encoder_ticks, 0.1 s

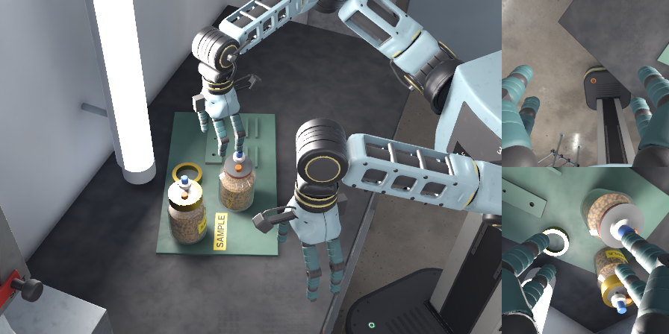R joints -41 134 39 81 -55 85 108, 514 -342 189, -2 3 -100, 0 100 3, 69, tips 19 -42 131, 19 43 133, -19 41 131, -19 -41 132. L joints 128 -5 -128 33 -43 103 -68, 564 71 310, 4 8 -100, -13 -99 -8, 101, tips 19 59 132, 19 -59 132, -19 -59 132, -19 59 132. Torso joints 618. Base. Camera 908 510 1122, -32 -59 -74, -89 46 2
1579,3573,2486,2971,1422,3013,3279,69,19,-42,131,19,43,133,-19,41,131,-19,-41,132,3503,1992,595,2422,1562,3223,1278,101,19,59,132,19,-59,132,-19,-59,132,-19,59,132,618,0,0,2048

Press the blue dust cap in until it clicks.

1590,3571,2493,2981,1406,3020,3224,100,19,-45,131,19,72,126,-19,45,131,-19,-46,131,3580,2038,625,2680,1504,3073,1253,104,19,60,131,19,-60,131,-19,-60,131,-19,60,131,618,0,0,2048
